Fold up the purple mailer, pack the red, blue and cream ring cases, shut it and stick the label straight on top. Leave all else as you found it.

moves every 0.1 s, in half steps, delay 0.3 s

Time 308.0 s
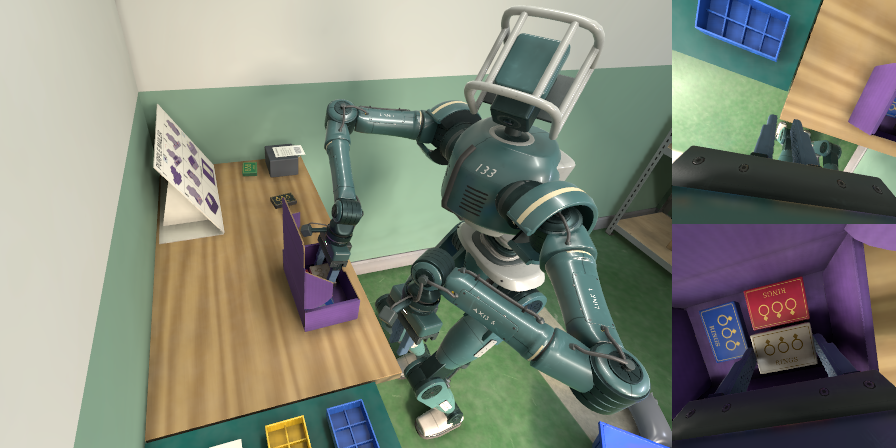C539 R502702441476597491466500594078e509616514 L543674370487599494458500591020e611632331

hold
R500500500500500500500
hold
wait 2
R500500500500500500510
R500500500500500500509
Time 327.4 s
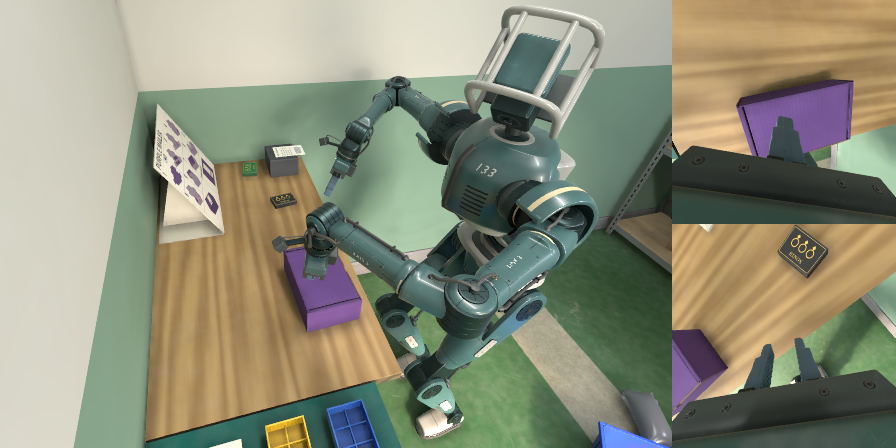C539 R502683519462591483515524596029e563624592 L495673414487596523503477597000e561624357

R490504608481522523500e613536480
R492502606479522521500e591532475
R489502598477522521500e569526476
R487502589477520521500e549524478
R485502577475518519500e531534479
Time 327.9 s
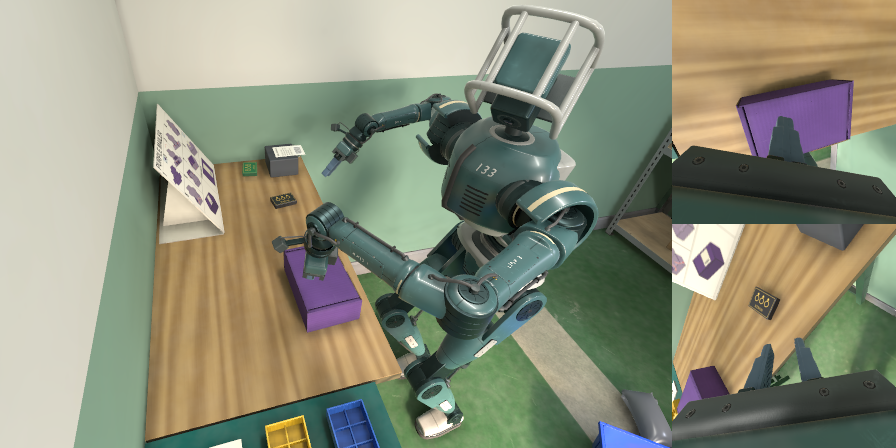C539 R500684548441577476527547584029e601638592 L495673414487596523503477597000e561624357

R484502567471516519500e519540479
R484502559469514517500e509550478
R484502553469512517500e501560474
R482500549469512517500e493564472
R484502547469512515500e485562471
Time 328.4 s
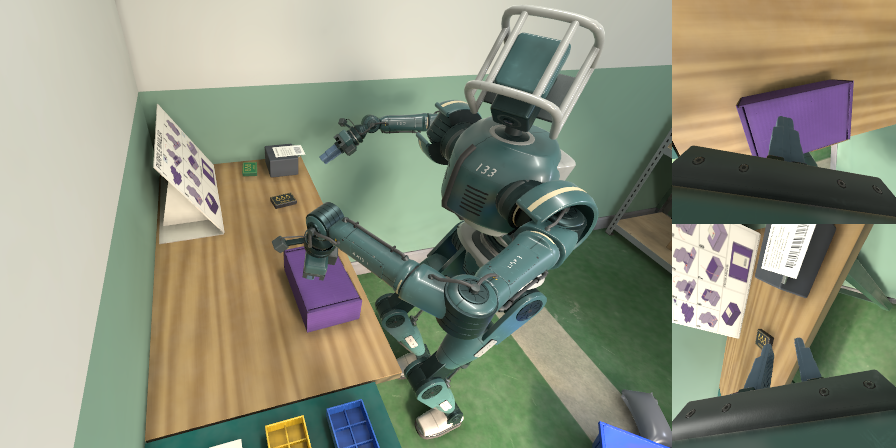C539 R496684571423558472530571564029e613646586 L494673414487596523503477597000e561624357

R484502547469512515500
R482502547469512517500
R482502547469512517500
R484500547469512515500e461556467
R484500549469512515500e453560462
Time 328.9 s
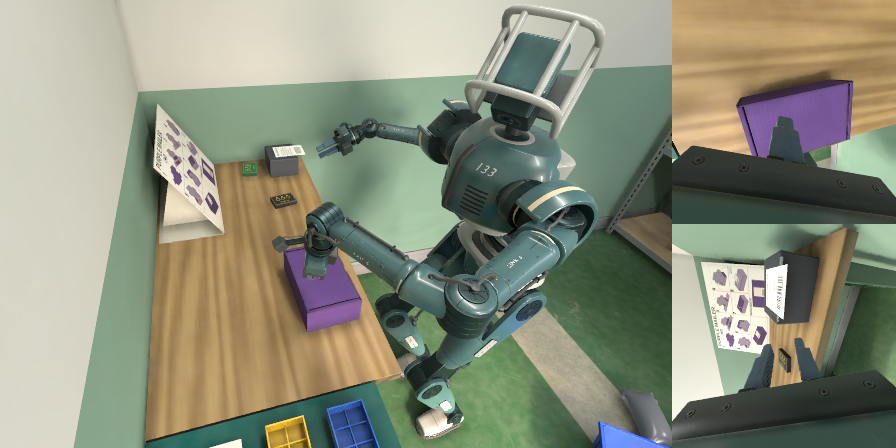C539 R491685584413536467523590536029e610663578 L494673414486596523503477597000e561624357

R484500545471510515500e453548468
R491500526482506509500e471524485
hold
R500500502
hold
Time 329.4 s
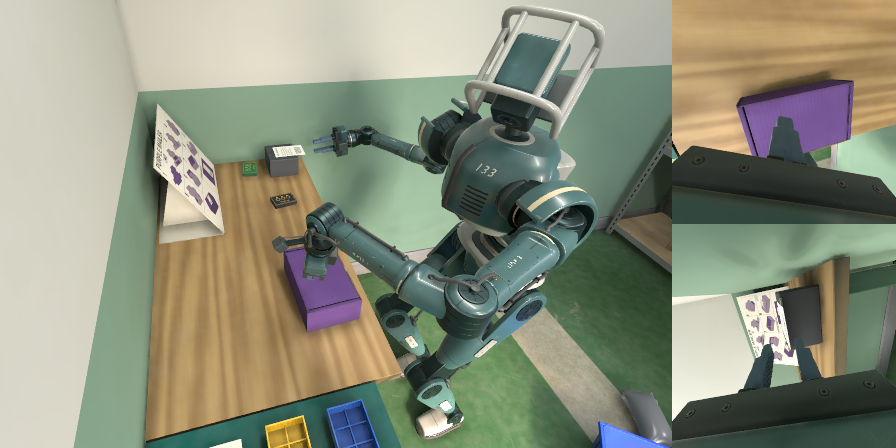C539 R486685597405513470511599506029e599677570 L494673414487596523503477597000e561624357

hold
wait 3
R500500498
hold
hold
hold
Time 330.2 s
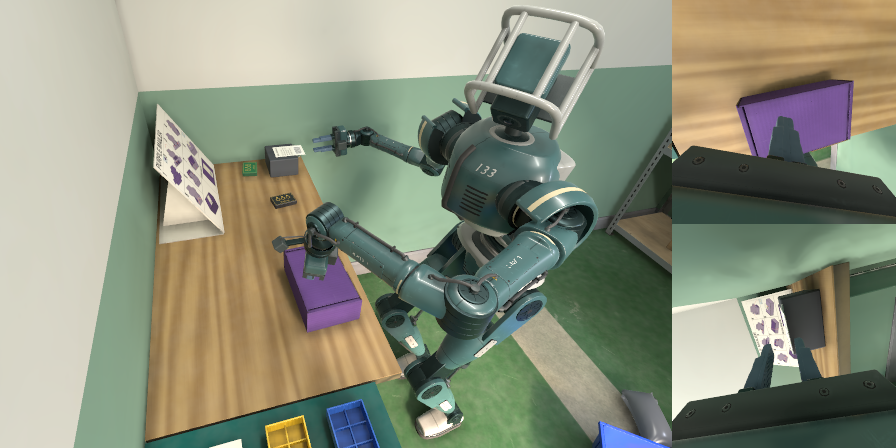C539 R486685598405511471511599503029e598678569 L494673414487596523503477597000e561624357

R482508493496500500500
R461514485494500498500
R457512483e474494511
R464506487498500498500e480490513
R470504491e480494509
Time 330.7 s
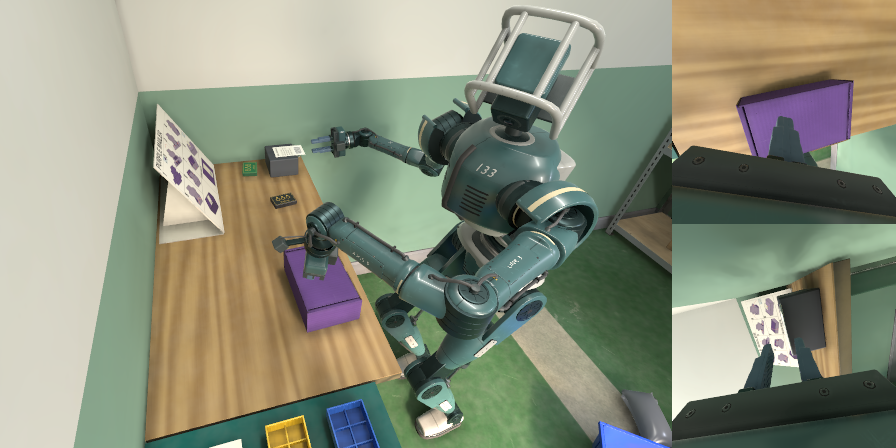C539 R483686597405511470511599501029e597678569 L495673414487596523503477597000e561624357

R472504491
R482502495
hold
hold
R500500500500500500470
